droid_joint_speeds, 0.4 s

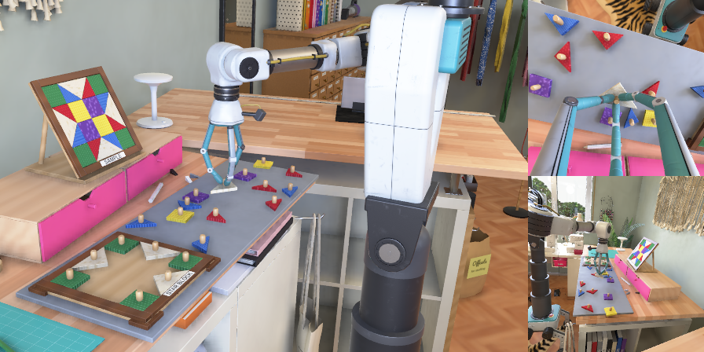R joints 65 66 -78 123 75 -87 -19, 487 -326 75, 0 0 -100, 26 97 0, 8, tips 0 -10 199, 10 6 199, -8 5 199. Torso joints 501. Base. Camera -98 801 572, 37 -86 -36, -91 -41 4

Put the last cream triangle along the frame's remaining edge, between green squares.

[0.09, -0.42, -0.12, 0.06, -0.05, -0.11, -0.18, 1.00, 0.000, -0.007, 0.001, 0.007, 0.005, 0.002, -0.007, 0.005, 0.003, -0.001, 0.000, 0.000, 0.000]
